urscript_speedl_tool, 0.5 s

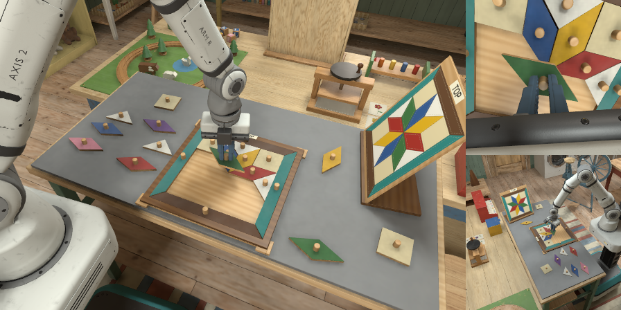R -13 592 568, 1 100 0, 100 -1 -6, 12. Camera 680, 0 72 69, 100 -1 0

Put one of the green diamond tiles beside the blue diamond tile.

speedl(in_tool([0.049, -0.069, 0.063, 0.00, 0.01, 0.05]), a=5)
rq_move(239)
